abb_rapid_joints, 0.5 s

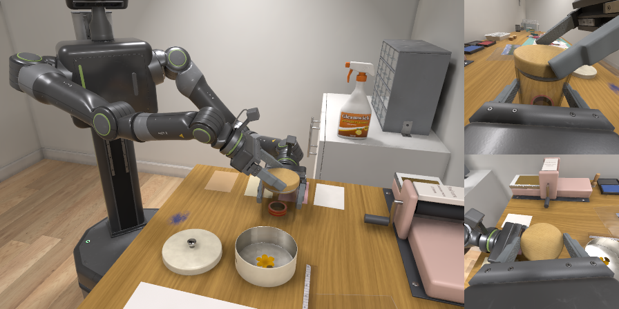R joints 77 -20 30 28 -52 151, 719 252 123, 44 67 -59, 84 -54 0, 88. L joints 32 28 70 -90 53 -63, 721 258 50, 69 -69 -21, -71 -71 0, 89. Torso joints 545. Camera 1253 -177 498, -79 44 -43, 49 87 0
T_ROB_R: MoveAbsJ [77.0,-20.0,29.6,28.0,-51.6,151.0], vmax, fine, tool0;
T_ROB_R: g_MoveTo 87.6;
T_ROB_L: MoveAbsJ [32.1,28.0,69.7,-90.0,52.7,-63.4], vmax, fine, tool0;
T_ROB_L: g_MoveTo 89.4;
Set_torso [545.3];

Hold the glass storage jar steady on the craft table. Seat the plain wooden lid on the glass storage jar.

T_ROB_R: MoveAbsJ [77.7,-20.0,28.7,27.6,-52.1,151.4], vmax, fine, tool0;
T_ROB_R: g_MoveTo 105.1;
T_ROB_L: MoveAbsJ [32.2,28.1,69.7,-89.9,52.7,-63.4], vmax, fine, tool0;
T_ROB_L: g_MoveTo 110.0;
